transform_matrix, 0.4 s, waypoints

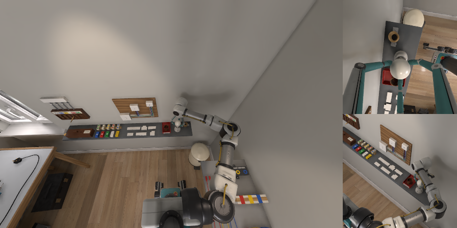R 637 -96 125, 4 4 -100, -94 35 -2, 53, tips 0 -32 198, 29 17 199, -29 18 199. Base. Camera 64 -10 1059, 59 -2 -81, -5 -100 0
matrix: -0.347 -0.937 0.035 0.637 -0.937 0.348 0.043 -0.096 -0.053 -0.018 -0.998 0.125; gripper: 0.053; thumb: 0.000 -0.032 0.198; index: 0.029 0.017 0.199; middle: -0.029 0.018 0.199
base: 0.000 0.000 0.000

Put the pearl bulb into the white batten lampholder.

matrix: -0.347 -0.937 0.036 0.637 -0.936 0.348 0.043 -0.096 -0.053 -0.019 -0.998 0.118; gripper: 0.038; thumb: 0.000 -0.008 0.192; index: -0.006 -0.002 0.187; middle: 0.006 -0.001 0.187
